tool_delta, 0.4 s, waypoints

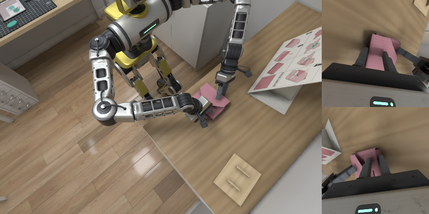R 167 722 259, 58 81 7, -64 50 -58, 24. L 240 718 352, -11 83 -55, -66 -47 -58, 42. Base. Camera 759, -7 92 38, 100 8 0

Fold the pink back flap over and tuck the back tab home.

R502507497527500509499 L499508503513501504500 B500500500
